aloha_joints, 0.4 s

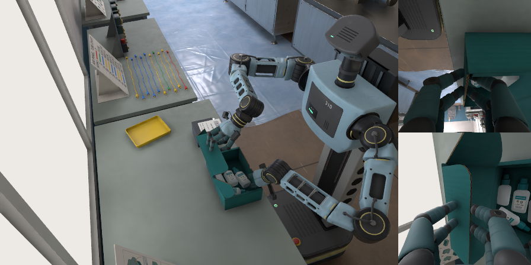R joints 96 26 -89 107 -126 85 82, 548 -29 1000, 67 1 -74, -74 0 -67, 7, tips 18 -20 129, 19 4 127, -19 4 127, -19 -20 130. L joints 51 52 -67 121 -102 64 62, 397 59 838, 6 -53 -84, 100 3 5, 0, tips 18 7 128, 19 -5 128, -19 -5 129, -19 7 129. Torso joints 636. Base. Camera 774 723 1820, -16 -71 -68, -96 28 -6
[0.895, 0.908, -1.171, 2.112, -1.781, 1.114, 1.075, 0.00, 0.018, 0.007, 0.128, 0.019, -0.005, 0.128, -0.019, -0.005, 0.129, -0.019, 0.007, 0.129, 1.667, 0.445, -1.550, 1.869, -2.199, 1.490, 1.438, 0.07, 0.018, -0.020, 0.129, 0.019, 0.004, 0.127, -0.019, 0.004, 0.127, -0.019, -0.020, 0.130, 0.636, 0.000, 0.000, 0.000]

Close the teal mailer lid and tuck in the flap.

[0.901, 0.910, -1.167, 2.117, -1.777, 1.120, 1.080, 0.00, 0.018, -0.017, 0.112, 0.019, 0.031, 0.098, -0.019, 0.031, 0.098, -0.019, -0.031, 0.096, 1.723, 0.479, -1.603, 2.128, -2.387, 1.600, 1.640, 0.00, 0.018, 0.010, 0.115, 0.019, -0.024, 0.104, -0.019, -0.024, 0.105, -0.019, 0.025, 0.101, 0.635, 0.000, 0.000, 0.000]
